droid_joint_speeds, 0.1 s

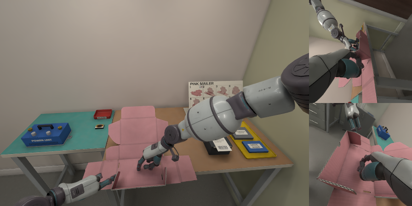R joints 121 13 -138 95 -47 16 134, 619 86 21, -2 -9 -100, 2 100 -9, 0, tips 44 95 117, 40 136 149, 8 50 80. L joints -7 21 19 130 63 -49 -85, 498 330 48, 71 13 -69, -40 88 -24, 0, tips 45 -96 117, 40 -135 150, 8 -50 80. Torso joints 497. Base. Head 9 32. Camera 192 14 686, 84 14 -53, 16 -99 0

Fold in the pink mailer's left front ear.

[0.00, 0.00, 0.00, 0.00, 0.00, 0.00, 0.00, 1.00, 0.000, 0.000, 0.000, 0.000, 0.000, 0.000, 0.000, 0.000, 0.000, -0.05, -0.13, -0.17, 0.07, -0.23, 0.07, 0.03, 1.00, 0.000, 0.000, 0.000, 0.000, 0.000, 0.000, 0.000, 0.000, 0.000, 0.000, 0.000, 0.000, 0.00, 0.00, 0.00]
